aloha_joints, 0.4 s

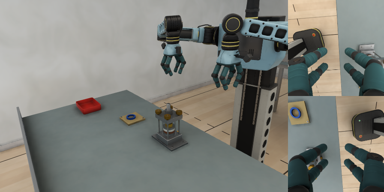R joints 98 37 -81 93 -83 103 69, 491 -143 247, 0 0 -100, -98 21 0, 34, tips 19 -25 131, 19 25 131, -19 25 131, -19 -25 131. L joints 97 36 -80 91 -85 104 44, 499 144 248, 0 0 -100, 98 -20 0, 34, tips 19 25 131, 19 -25 131, -19 -25 131, -19 25 131. Torso joints 715. Base. Camera 1234 556 530, -58 -73 -37, -77 64 -6
[1.684, 0.622, -1.398, 1.580, -1.475, 1.807, 0.772, 0.30, 0.019, 0.025, 0.131, 0.019, -0.025, 0.131, -0.019, -0.025, 0.131, -0.019, 0.025, 0.131, 1.703, 0.638, -1.420, 1.618, -1.452, 1.792, 1.210, 0.30, 0.019, -0.025, 0.131, 0.019, 0.025, 0.131, -0.019, 0.025, 0.131, -0.019, -0.025, 0.131, 0.715, 0.000, 0.000, 0.000]

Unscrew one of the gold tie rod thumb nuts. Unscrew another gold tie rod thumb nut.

[1.682, 0.618, -1.400, 1.565, -1.477, 1.805, 0.761, 0.30, 0.019, 0.024, 0.131, 0.019, -0.025, 0.131, -0.019, -0.025, 0.131, -0.019, 0.025, 0.131, 1.701, 0.628, -1.423, 1.599, -1.454, 1.792, 1.202, 0.30, 0.019, -0.024, 0.131, 0.019, 0.025, 0.131, -0.019, 0.025, 0.131, -0.019, -0.025, 0.131, 0.715, 0.009, 0.004, -0.006]
